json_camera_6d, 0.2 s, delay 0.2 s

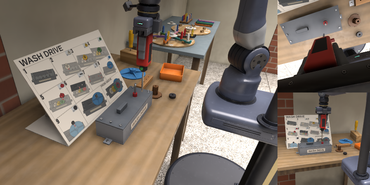R 20 -134 687, -6 85 52, 40 -45 80, 42. Base. Camera 493, 4 -86 -51
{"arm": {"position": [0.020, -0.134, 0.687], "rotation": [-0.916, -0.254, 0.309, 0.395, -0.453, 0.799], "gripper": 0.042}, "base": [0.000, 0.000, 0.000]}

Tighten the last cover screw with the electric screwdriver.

{"arm": {"position": [0.046, -0.160, 0.739], "rotation": [-0.914, -0.255, 0.314, 0.400, -0.458, 0.793], "gripper": 0.032}, "base": [0.000, 0.000, 0.000]}
